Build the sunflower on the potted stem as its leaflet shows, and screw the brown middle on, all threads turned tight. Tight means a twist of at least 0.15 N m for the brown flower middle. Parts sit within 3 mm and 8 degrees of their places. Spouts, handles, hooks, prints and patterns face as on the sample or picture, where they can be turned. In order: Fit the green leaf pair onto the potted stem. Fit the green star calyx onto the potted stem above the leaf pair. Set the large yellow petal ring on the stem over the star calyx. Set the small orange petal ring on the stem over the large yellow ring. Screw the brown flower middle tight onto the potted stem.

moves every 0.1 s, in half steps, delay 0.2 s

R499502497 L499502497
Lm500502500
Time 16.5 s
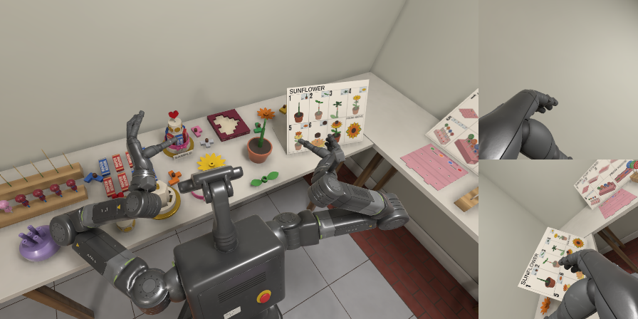C550 R578648398463512592593514535096t515488623i521606624m504606625r487607622l472604602e638678350 L453633385546488588583542463096t515512623i521394624m504394625r487393622l472396602e389697336

Li498500500m500519499r500511501l500502501
Li496500500m500544485r500542494l502524507
Li495500500m502554462r502563467l506554496
Lm502540457r503549448l507560468
Li498500500m502516470r502522458l505537455
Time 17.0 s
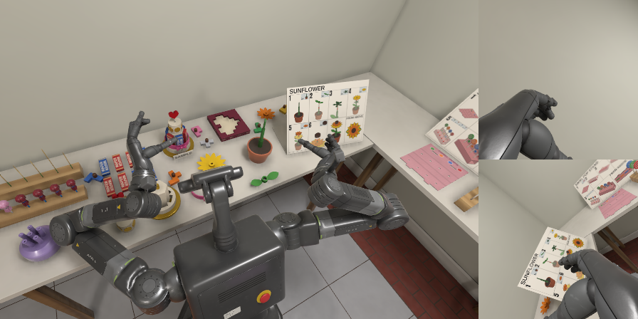C550 R578648398463513592593514535096t515488623i521606624m504606625r487607622l472604602e638678350 L453633385546488588583542463080t515512623i517394624m504440608r488439612l474425609e389697336

Lr501503481l501510466
Lm500501494l500500486
Lm500500496r500500498l500498495
Rm500498500 Lm500500497r500499496l501499497
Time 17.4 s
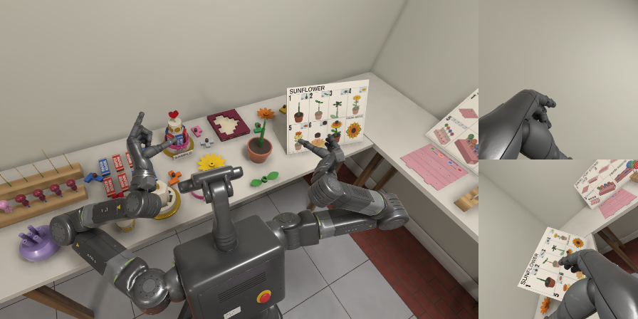C550 R578648398463513592593514535096t515488623i521606624m504606625r487607622l472604602e638678350 L453633385546488588583542463072t515512623i515395624m506456577r490461571l478462563e389697336

Ri498500500m500481499r500489501l500498501 Lr500499496
Ri496500500m500456485r500458494l502476507 Lr500500498l500500499
Ri495500500m502446462r502437467l506446496 Lr500500499
Rm502460457r503451448l507440468
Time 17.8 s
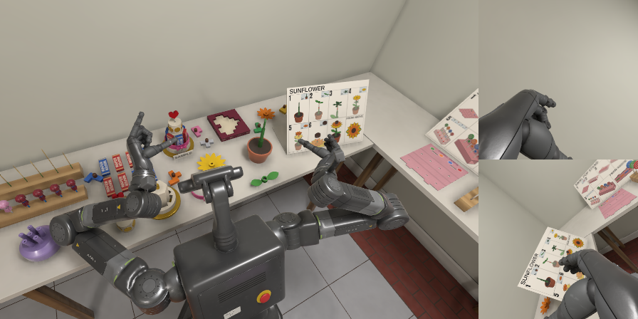C550 R578648398463513592593514535091t515488623i519605624m504582622r487589622l472597606e638678350 L453633385546488588583542463072t515512623i515394624m506456575r490460567l479461560e389697336

Ri498500500m502484470l505463455
Rl501490466
Rm500499494l500500486
Rm500500496r500500498l500502495
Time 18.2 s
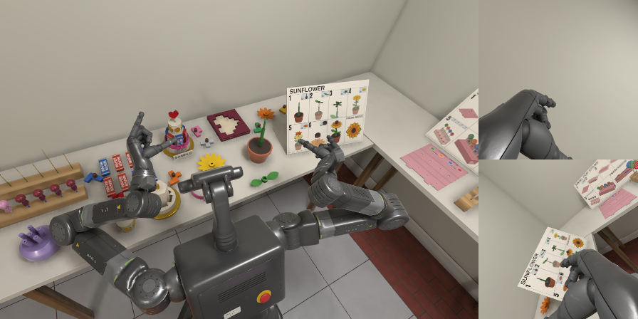C550 R578648398463513592593514535072t515488623i515605624m506544579r490540571l479538566e638678350 L453633385546488588583542463072t515512623i515394624m506456575r490460566l479461560e389697336

R500494496m500500497r500501496l500501497 L502494494e512502515
R506476487503500502500e505476477 L502478489502500501500e532508532
R514450471508500503500e510460466 L503460488e548508536
R521424452511500505500e514446459 L503446488503500499500e556500531
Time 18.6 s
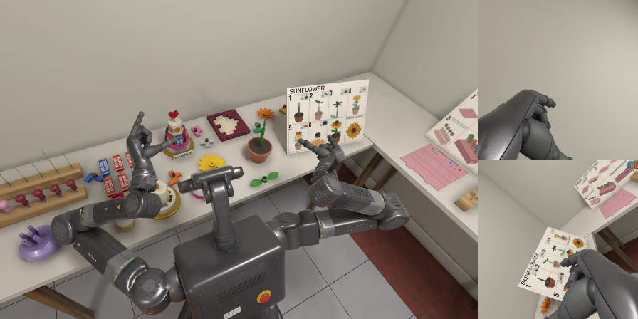C550 R578646397463512592593514535072t515488623i515606624m506544575r490540567l478539560e638677348 L453631384546488588582543463072t515512623i515394624m506456575r490460566l479461560e392698338

R526408441513500506500e515440455 L503440492e562492526
R525408442513500506500e513440454 L499444497e561488520
R520422454511500505500e512446463 L497452501e549488508
R516434460509500504500e512448470 L497460501e543486499
